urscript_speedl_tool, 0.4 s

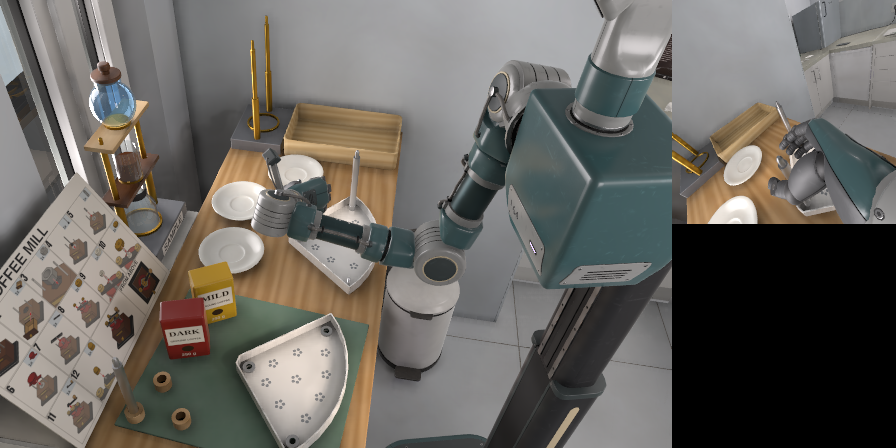R -37 818 985, -27 55 79, 94 0 33, 44, tips 15 17 124, 21 76 125, 4 76 126, -12 77 122, -28 78 109. Base. Camera 993, 4 69 73, 100 -5 0

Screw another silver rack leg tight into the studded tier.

speedl(in_tool([0.058, 0.003, -0.073, 0.39, 0.01, -0.26]), a=5)
rq_move(139)
set_thumb([0.000, 0.000, 0.000])
set_index([0.000, 0.000, 0.000])
set_middle([0.000, 0.000, 0.000])
set_ring([0.000, 0.000, 0.000])
set_little([0.000, 0.000, 0.000])
set_base([0.000, 0.000, 0.000])
